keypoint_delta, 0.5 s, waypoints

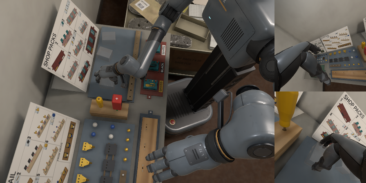R -101 1030 451, -2 100 0, -99 -2 17, 72, tips 16 1 124, 27 89 125, 6 90 124, -13 42 57. L 119 540 43, 0 100 0, 94 0 34, 96, tips 17 13 122, 29 -106 123, 6 -107 125, -18 -107 121. Base. Camera 1097, 5 93 36, 100 -6 0

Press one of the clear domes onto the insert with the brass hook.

R621476504486499501515500499t504539496i498480499m500483497r500500500 L500499500500501500500500500 B500500500
